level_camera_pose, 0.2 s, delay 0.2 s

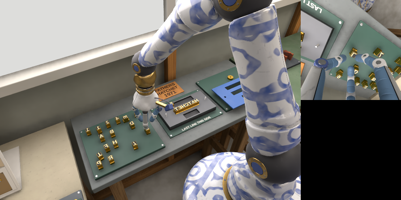R -53 610 520, -5 100 -2, -89 -5 -46, 26, tips 0 -21 147, 18 10 147, -19 11 147. Base. Camera 665, -4 69 72, 100 6 0
R487652380495600498411495454026t500500500i500500500m500500500 B500500500

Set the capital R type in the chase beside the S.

R470652362495600497412494454026i500500499m499500500
